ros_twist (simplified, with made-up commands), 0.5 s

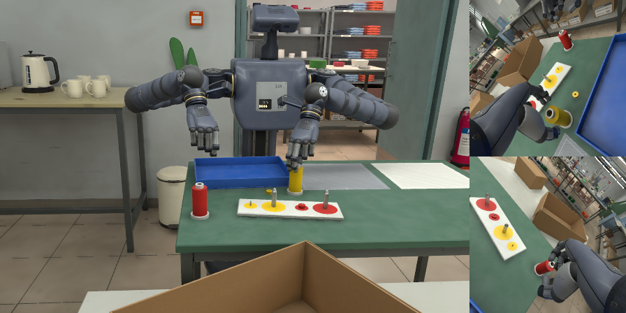R 600 -280 147, 0 0 -100, 97 25 0, 17, tips 17 24 107, 17 70 108, 6 44 74, -10 40 66, -22 40 59. L 536 -13 92, 0 0 -100, -83 56 0, 55, tips 15 -12 124, 24 -82 126, 6 -82 125, -10 -40 66, -21 -39 60. Base. Camera 1583 -347 465, -94 13 -31, 13 99 1

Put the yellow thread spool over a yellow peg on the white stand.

right_twist: {linear: {x: 0.000, y: 0.000, z: 0.000}, angular: {x: 0.00, y: 0.00, z: 0.00}}
right_gripper: {position: 0.017}
right_thumb: {thumb_x: 0.000, thumb_y: 0.000, thumb_z: 0.000}
right_index: {index_x: 0.000, index_y: 0.000, index_z: 0.000}
right_middle: {middle_x: 0.000, middle_y: 0.000, middle_z: 0.000}
right_ring: {ring_x: 0.000, ring_y: 0.000, ring_z: 0.000}
right_little: {little_x: 0.000, little_y: 0.000, little_z: 0.000}
left_twist: {linear: {x: 0.000, y: 0.001, z: -0.047}, angular: {x: 0.00, y: 0.00, z: 0.00}}
left_gripper: {position: 0.045}
left_thumb: {thumb_x: 0.000, thumb_y: -0.011, thumb_z: 0.000}
left_index: {index_x: 0.000, index_y: 0.009, index_z: 0.000}
left_middle: {middle_x: 0.000, middle_y: 0.010, middle_z: 0.000}
left_ring: {ring_x: 0.000, ring_y: 0.000, ring_z: 0.000}
left_little: {little_x: 0.000, little_y: 0.000, little_z: 0.000}
cmd_vel: {linear: {x: 0.000, y: 0.000}, angular: {z: 0.000}}
